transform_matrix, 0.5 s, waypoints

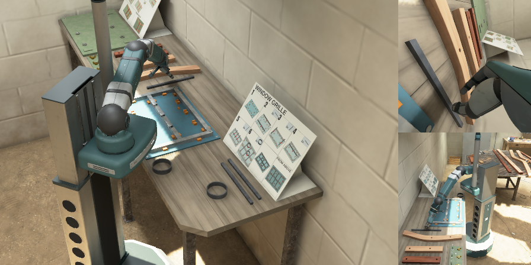R -91 769 46, 36 40 -84, -74 68 1, 11, tips 15 28 125, 15 65 126, 6 43 74. Base. Camera 953 -1322 1431, -31 74 -60, 92 39 0
matrix: -0.575 -0.735 0.359 -0.091 -0.618 0.678 0.397 0.769 -0.536 0.007 -0.844 0.046; gripper: 0.011; thumb: 0.015 0.028 0.125; index: 0.015 0.065 0.126; middle: 0.006 0.043 0.074
base: 0.000 0.000 0.000

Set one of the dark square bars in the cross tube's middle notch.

matrix: -0.575 -0.736 0.358 -0.091 -0.618 0.677 0.400 0.769 -0.536 0.008 -0.844 0.007; gripper: 0.012; index: 0.016 0.066 0.126
